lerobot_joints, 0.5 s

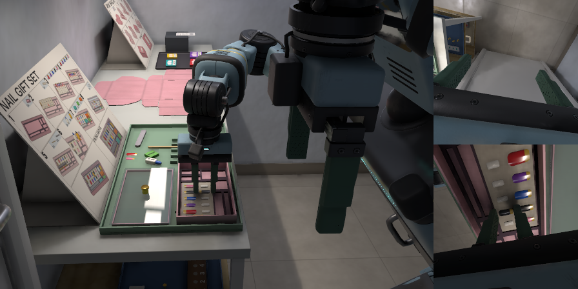R joints 143 45 -101 116 -79 86 -21, 475 -187 29, 0 0 -100, 100 1 0, 27. L joints 27 141 47 99 146 -102 42, 387 261 332, 0 0 -100, 0 100 0, 110. Torso joints 250. Base. Camera 494 582 536, -5 -88 -46, -100 5 2
{"right_j1.pos": 143.0, "right_j2.pos": 44.5, "right_j3.pos": -100.8, "right_j4.pos": 115.5, "right_j5.pos": -79.0, "right_j6.pos": 85.7, "right_j7.pos": -21.0, "right_grip.pos": 24, "left_j1.pos": 26.8, "left_j2.pos": 140.7, "left_j3.pos": 46.6, "left_j4.pos": 98.9, "left_j5.pos": 145.6, "left_j6.pos": -102.4, "left_j7.pos": 42.0, "left_grip.pos": 100, "t1.pos": 249.9, "forward.pos": 0.0, "left.pos": 0.0, "turn_left.pos": 0.0}

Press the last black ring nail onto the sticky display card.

{"right_j1.pos": 143.0, "right_j2.pos": 45.0, "right_j3.pos": -100.8, "right_j4.pos": 115.6, "right_j5.pos": -79.0, "right_j6.pos": 85.8, "right_j7.pos": -21.3, "right_grip.pos": 7, "left_j1.pos": 26.8, "left_j2.pos": 140.7, "left_j3.pos": 46.6, "left_j4.pos": 98.9, "left_j5.pos": 145.6, "left_j6.pos": -102.4, "left_j7.pos": 42.0, "left_grip.pos": 100, "t1.pos": 249.9, "forward.pos": 0.1, "left.pos": 0.0, "turn_left.pos": 0.0}
